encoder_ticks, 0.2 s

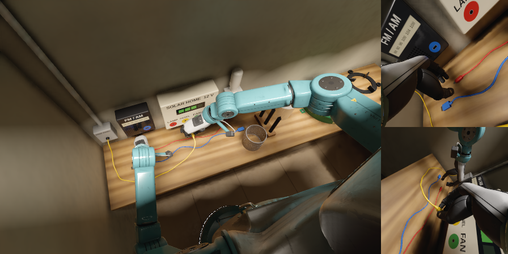R joints 83 2 -102 75 78 -36 -14, 475 137 118, 21 1 -98, 5 100 2, 8, tips 16 37 123, 21 58 125, 4 60 125. L joints 9 25 -3 109 10 -75 18, 477 347 57, 1 9 -100, -99 -16 -3, 26, tips 15 -26 124, 21 -67 125, 4 -67 126. Torso joints 352. Base. Camera 118 229 821, 48 -11 -87, -27 -96 -3
2997,2072,893,2903,2931,1642,1892,8,16,37,123,21,58,125,4,60,125,2153,2330,2016,3288,2157,1198,2252,26,15,-26,124,21,-67,125,4,-67,126,352,0,0,2048

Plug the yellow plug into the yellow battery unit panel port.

2978,2036,937,2791,3071,1611,1667,0,16,49,119,20,49,122,4,56,124,2153,2330,2017,3289,2158,1198,2252,27,15,-26,124,21,-67,125,4,-67,126,352,0,0,2048
